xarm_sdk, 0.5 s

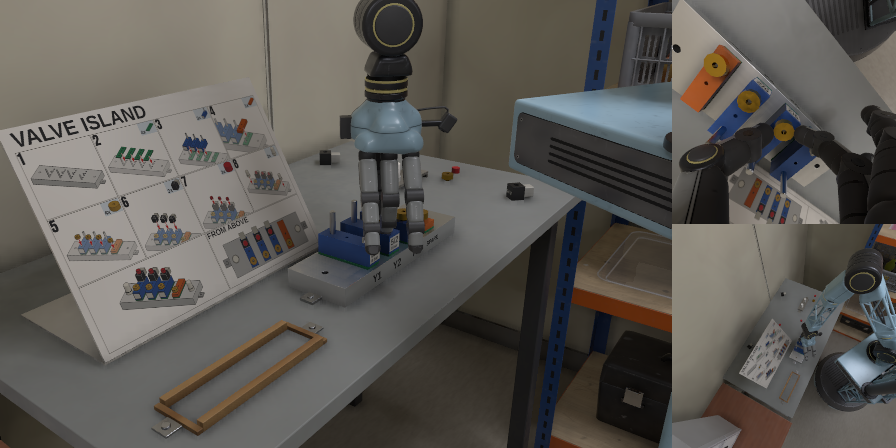R 398 272 90, 0 -1 -100, -94 34 0, 23, tips 0 -24 175, 30 95 176, 0 22 178, -30 106 171. Base. Camera -406 702 460, 84 -37 -39, -40 -91 -1
arm.set_servo_cartesian([397.7, 271.8, 90.4, 180.0, -0.4, -109.8])
arm.set_gripper_position(128)
arm.move_thumb(0.0, -24.3, 174.6)
arm.move_index(30.3, 95.3, 175.7)
arm.move_middle(0.0, 21.9, 177.6)
arm.move_ring(-30.3, 106.5, 171.3)
base.move(0.0, 0.0, 0.0)

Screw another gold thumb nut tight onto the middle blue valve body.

arm.set_servo_cartesian([397.6, 271.8, 87.2, 180.0, -0.5, -86.3])
arm.set_gripper_position(138)
arm.move_thumb(0.0, -25.4, 175.6)
arm.move_index(30.3, 123.7, 158.0)
arm.move_middle(0.0, 22.9, 177.6)
arm.move_ring(-30.3, 125.1, 156.9)
base.move(0.2, 0.0, 0.0)
